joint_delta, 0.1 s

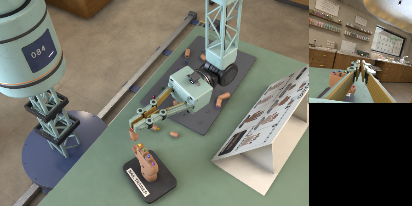R joints -20 77 99 128 -94 -9, 603 -71 201, -31 -95 3, -95 31 9, 7. Torso joints 329. Base. Camera 972 -484 968, -37 51 -78, 84 55 -5

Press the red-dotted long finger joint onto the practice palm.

R509520467522503520493
